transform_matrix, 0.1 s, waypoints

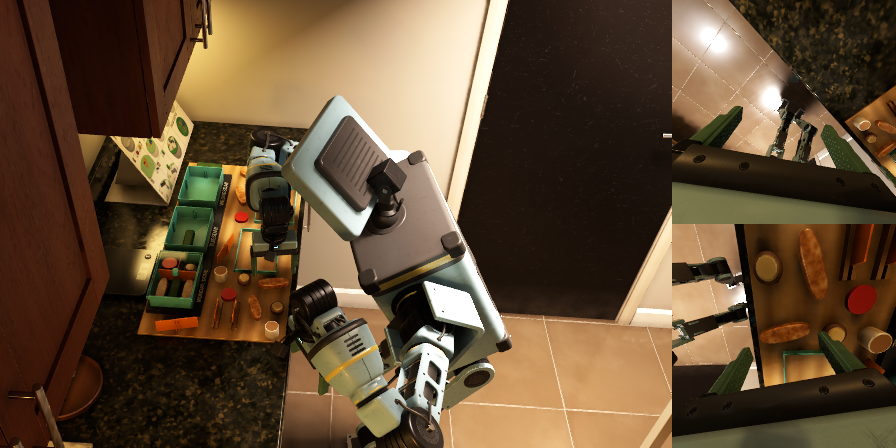R 368 -108 65, 1 0 -100, 100 -1 1, 91. L 343 318 208, 0 0 -100, 35 -94 0, 110. Base. Camera 518 1207 1446, -17 -72 -67, -98 18 6
right matrix: 0.010 1.000 0.006 0.368 1.000 -0.010 0.005 -0.108 0.005 0.006 -1.000 0.065; gripper: 0.091
left matrix: 0.938 0.345 0.005 0.343 0.345 -0.939 0.000 0.318 0.004 0.002 -1.000 0.208; gripper: 0.110
base: 0.000 0.000 0.000

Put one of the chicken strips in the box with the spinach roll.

right matrix: 0.015 1.000 0.001 0.369 1.000 -0.015 0.009 -0.107 0.009 0.000 -1.000 0.058
left matrix: 0.939 0.345 0.004 0.343 0.345 -0.939 0.000 0.317 0.004 0.002 -1.000 0.208
